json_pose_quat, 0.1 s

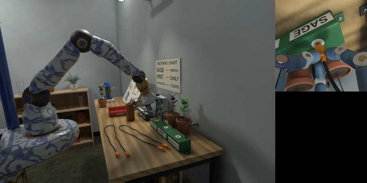R 621 -195 90, 39 -7 -92, 89 30 36, 13, tips 0 -10 142, 15 7 144, -15 7 144. Base. Camera 37 -853 384, 57 81 -17, 81 -58 -5
{"arm": {"position": [0.621, -0.195, 0.090], "rotation": [0.180, 0.585, 0.785, 0.092], "gripper": 0.013, "thumb": [0.000, -0.010, 0.142], "index": [0.015, 0.007, 0.144], "middle": [-0.015, 0.007, 0.144]}, "base": [0.000, 0.000, 0.000]}

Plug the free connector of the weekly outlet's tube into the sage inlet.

{"arm": {"position": [0.623, -0.195, 0.097], "rotation": [0.132, 0.520, 0.843, 0.041], "gripper": 0.017, "thumb": [0.000, -0.016, 0.145], "index": [0.016, 0.009, 0.146], "middle": [-0.015, 0.007, 0.145]}}
